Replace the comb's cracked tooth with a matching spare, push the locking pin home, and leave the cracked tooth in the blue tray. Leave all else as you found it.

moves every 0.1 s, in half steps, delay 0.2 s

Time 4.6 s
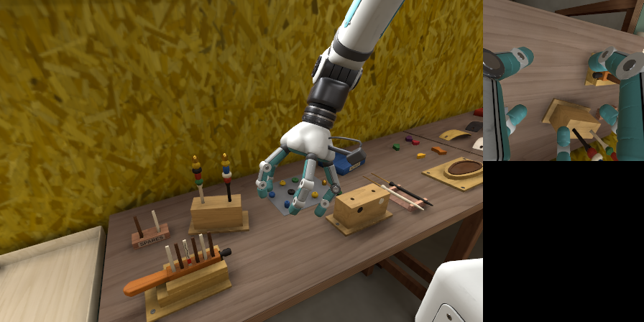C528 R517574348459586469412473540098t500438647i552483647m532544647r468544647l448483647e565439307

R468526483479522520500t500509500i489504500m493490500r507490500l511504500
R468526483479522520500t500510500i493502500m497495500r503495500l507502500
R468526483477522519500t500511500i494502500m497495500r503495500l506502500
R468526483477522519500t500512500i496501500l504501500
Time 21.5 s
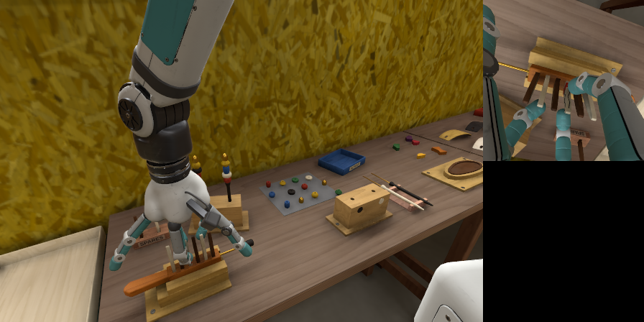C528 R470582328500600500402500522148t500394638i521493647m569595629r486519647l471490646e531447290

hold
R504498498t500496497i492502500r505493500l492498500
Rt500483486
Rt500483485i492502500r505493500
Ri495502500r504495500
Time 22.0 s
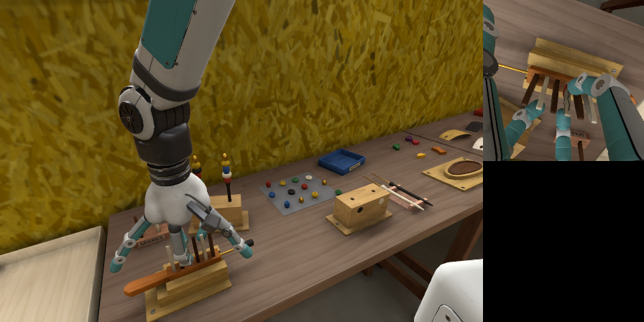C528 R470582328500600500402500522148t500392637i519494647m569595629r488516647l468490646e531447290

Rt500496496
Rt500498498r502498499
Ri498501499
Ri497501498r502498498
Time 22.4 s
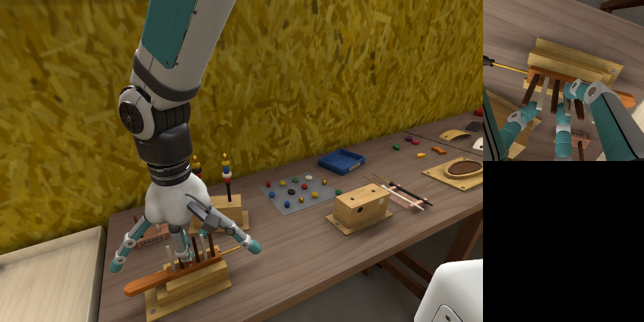C528 R470582328500600500402500522153t500378625i513496647m569595629r492511648l463488646e531447290

Ri496502497r502497497
Ri496502497r503496497
Ri496503497
Ri496503497r504496498
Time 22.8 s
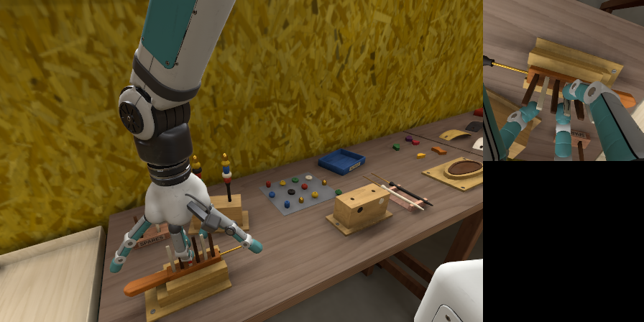C528 R470582328500600500402500522154t500376623i512496647m569595629r492510647l463488646e531447290

R503496499i496503498r505496498
R503488499
R501480498
R501474498
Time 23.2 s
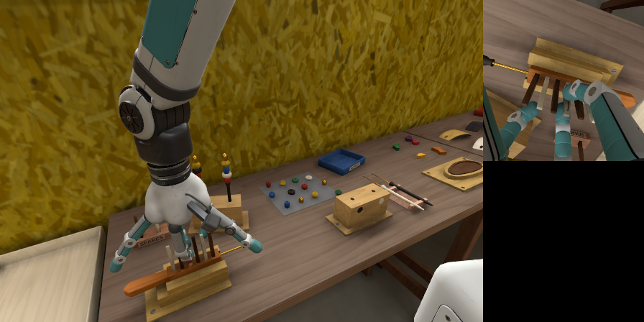C528 R470582328500600500402500522153t500376623i511496646m569595629r492510647l463488646e531447290

R502468497
R504456498
R503446499
R503438499
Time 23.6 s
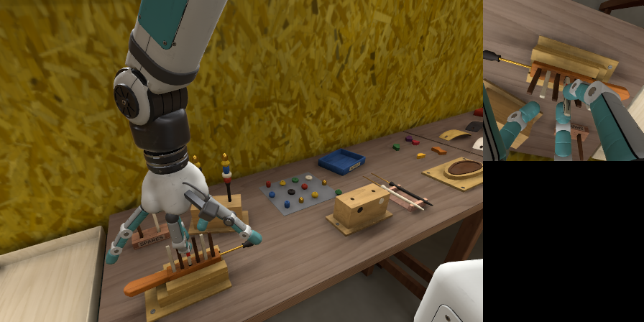C528 R470577328500600500402500522153t500376623i512496647m569595629r493509647l463488646e533444288

R501436498
R501448498
R501466498
R503484499
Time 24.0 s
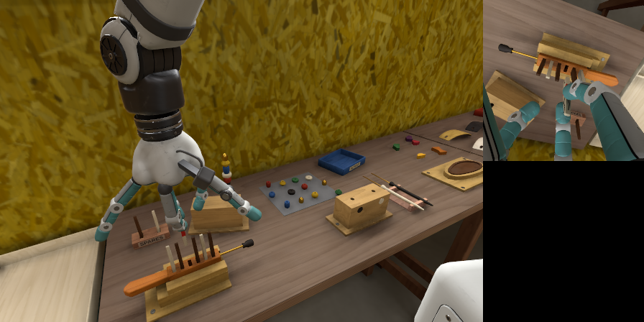C528 R470564328500600500402500522153t500376623i512496647m569595629r493509647l463488646e539439285

hold
hold
hold
R510496506
R521490515
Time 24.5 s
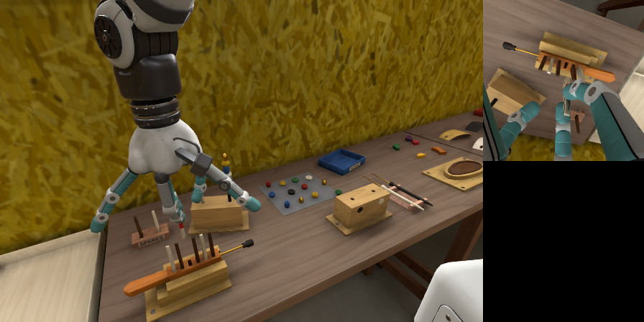C528 R470561328500600500402500522153t500376623i512496647m569595629r493509647l463488646e540438284

R537482531
R551476547
R565472562
R575468570
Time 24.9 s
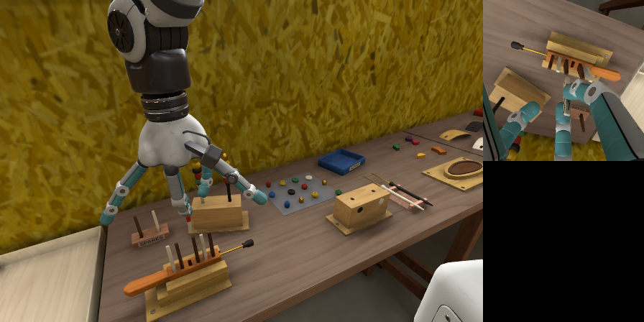C528 R474559332500600500402500522153t500376623i512496647m569595629r493509647l463488646e543436285

R580468573
R580466573
R580466573
R579464575
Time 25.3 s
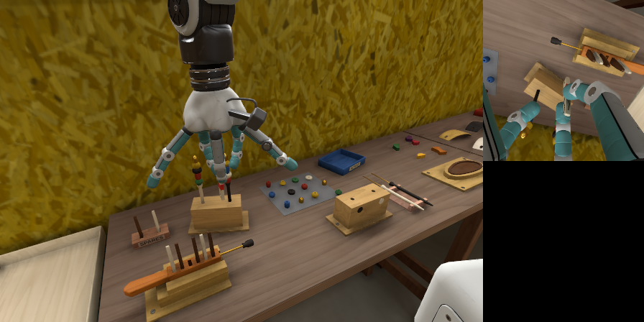C528 R489553346500600500402500522153t500376623i512496647m569595629r493509647l463488646e551433288

R580466573
R580466573
R580466573
R580466573
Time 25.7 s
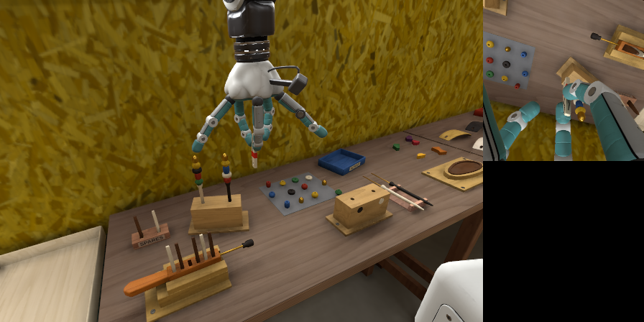C528 R505546363500600500402500522153t500376623i512496647m569595629r493509647l463488646e558432292

R580468573501498498500
R579472575
R579476575500496500500
R582480574500492500500
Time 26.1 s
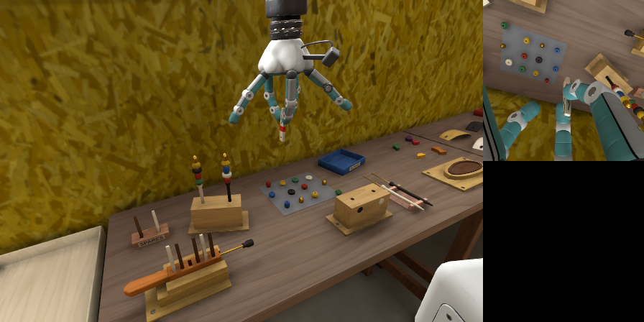C528 R522539379500600500402500521153t500376623i512496647m569595629r493509647l463488646e564433297

R582486574501488498500
R582490574503486499500
R581496576502486501500
R580504573500486500500
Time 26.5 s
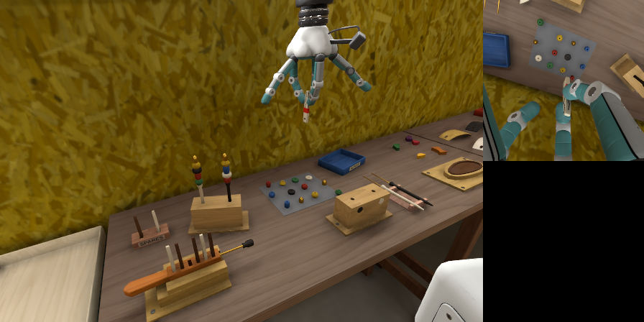C528 R539535396500600499401500516153t500376623i512496647m569595629r493509647l463488646e569437305

R576518568501486498500
R568528561503488499500
R561538555502492501500
R553548548500494500500
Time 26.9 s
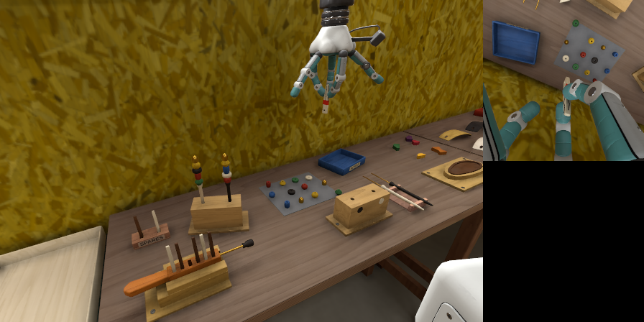C528 R553536410500600499400500506153t500376623i512496647m569595629r493509647l463488646e574445316

R549560543
R545568541
R543574537503500499500
R543576537
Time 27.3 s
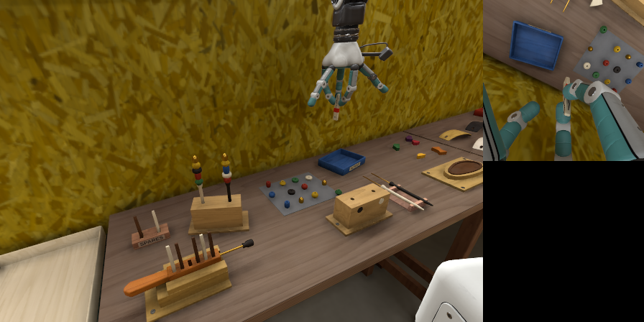C528 R566547423500600499400500500153t500376623i512496647m569595629r493509647l463488646e578455327

R541576536
R541576536
R541570533
R535562530
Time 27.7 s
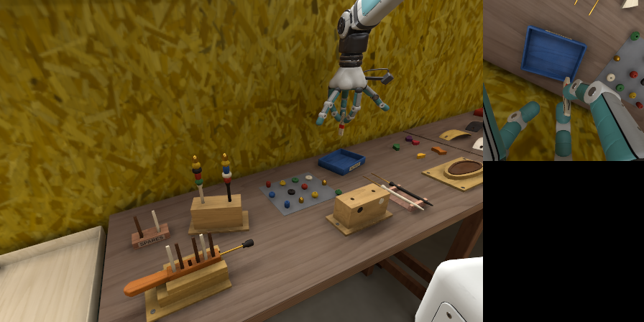C528 R575564432500600499400500500153t500376623i512496647m569595629r493509647l463488646e581469335

R527546521
R516528512
R507510504
R503500499
